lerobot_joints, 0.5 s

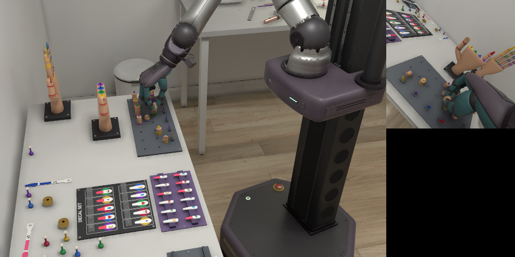R joints 78 52 52 116 -105 12 53, 472 -204 828, 0 0 -100, 100 -1 0, 7, tips 15 35 124, 23 57 126, 6 56 125, -10 42 56, -22 42 51. Torso joints 653. Base. Camera 922 966 1629, -37 -72 -58, -90 44 1
{"j1.pos": 78.4, "j2.pos": 52.2, "j3.pos": 52.1, "j4.pos": 116.3, "j5.pos": -104.7, "j6.pos": 11.9, "j7.pos": 52.6, "grip.pos": 7, "thumb_x.pos": 14.6, "thumb_y.pos": 34.6, "thumb_z.pos": 124.0, "index_x.pos": 23.4, "index_y.pos": 57.0, "index_z.pos": 125.8, "middle_x.pos": 6.3, "middle_y.pos": 56.3, "middle_z.pos": 125.1, "ring_x.pos": -10.0, "ring_y.pos": 42.0, "ring_z.pos": 56.3, "little_x.pos": -21.7, "little_y.pos": 41.7, "little_z.pos": 51.0, "t1.pos": 653.0, "forward.pos": 0.0, "left.pos": 0.0, "turn_left.pos": 0.0}

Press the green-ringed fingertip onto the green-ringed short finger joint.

{"j1.pos": 83.5, "j2.pos": 56.8, "j3.pos": 58.5, "j4.pos": 118.1, "j5.pos": -116.8, "j6.pos": 24.9, "j7.pos": 70.5, "grip.pos": 0, "thumb_x.pos": 15.8, "thumb_y.pos": 45.9, "thumb_z.pos": 120.5, "index_x.pos": 22.4, "index_y.pos": 50.8, "index_z.pos": 123.6, "middle_x.pos": 5.8, "middle_y.pos": 52.5, "middle_z.pos": 123.2, "ring_x.pos": -10.5, "ring_y.pos": 41.5, "ring_z.pos": 56.9, "little_x.pos": -21.4, "little_y.pos": 41.7, "little_z.pos": 50.9, "t1.pos": 653.0, "forward.pos": 0.0, "left.pos": 0.0, "turn_left.pos": 0.0}
